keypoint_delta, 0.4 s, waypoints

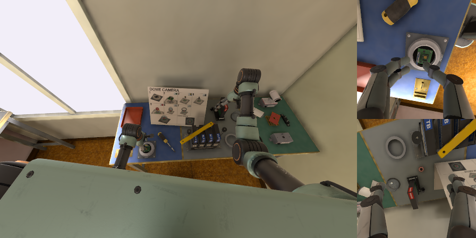R 300 578 419, 0 100 0, -99 0 12, 126, tips 0 -75 146, 12 74 147, -12 74 147. L -224 751 270, -1 100 10, 13 10 -99, 26, tips 0 22 145, 12 -21 146, -12 -21 146. Base. Camera 839, 0 85 52, 100 0 0

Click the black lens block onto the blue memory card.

R500500500 L487450512533498503479502489t500500499i500500500m500500500
